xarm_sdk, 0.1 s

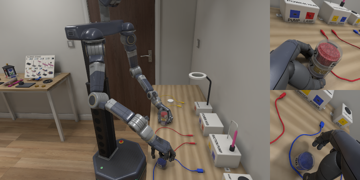R 555 -405 60, 0 -1 -100, 97 26 0, 66, tips 15 6 124, 24 87 125, 6 87 126, -10 40 66, -22 39 59. L 463 -54 21, 14 -80 -58, -99 -17 0, 43, tips 15 -16 124, 24 -73 125, 7 -74 125, -10 -43 56, -22 -42 51. Base. Camera 731 -1014 729, -41 81 -42, 90 43 -5
right.set_servo_cartesian([554.6, -405.1, 59.6, -179.9, 0.5, 105.2])
right.set_gripper_position(585)
right.move_thumb(14.6, 6.1, 124.4)
right.move_index(23.8, 87.1, 125.2)
right.move_middle(6.4, 87.3, 125.7)
right.move_ring(-9.8, 40.3, 65.8)
right.move_little(-21.7, 38.7, 59.1)
left.set_servo_cartesian([463.4, -54.4, 20.8, 179.9, -54.3, -80.1])
left.set_gripper_position(380)
left.move_thumb(15.5, -16.0, 124.5)
left.move_index(23.8, -73.5, 125.0)
left.move_middle(7.3, -74.4, 124.9)
left.move_ring(-10.1, -43.2, 55.7)
left.move_little(-22.0, -41.8, 50.6)
base.move(0.0, 0.0, 0.0)

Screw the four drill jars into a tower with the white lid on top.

right.set_servo_cartesian([552.7, -402.5, 38.3, -179.9, -0.2, 105.2])
right.set_gripper_position(494)
right.move_thumb(14.6, 10.9, 124.4)
right.move_index(23.8, 81.3, 125.2)
right.move_middle(6.4, 82.5, 125.7)
right.move_ring(-9.8, 40.5, 65.5)
right.move_little(-21.6, 38.9, 58.3)
left.set_servo_cartesian([463.5, -54.3, 19.2, 179.9, -54.3, -80.0])
left.set_gripper_position(250)
left.move_thumb(16.5, -48.1, 116.4)
left.move_index(21.1, -56.4, 120.4)
left.move_middle(5.7, -59.2, 120.4)
left.move_ring(-10.2, -43.4, 55.6)
left.move_little(-21.5, -41.4, 51.0)
base.move(-0.1, -0.1, 0.0)
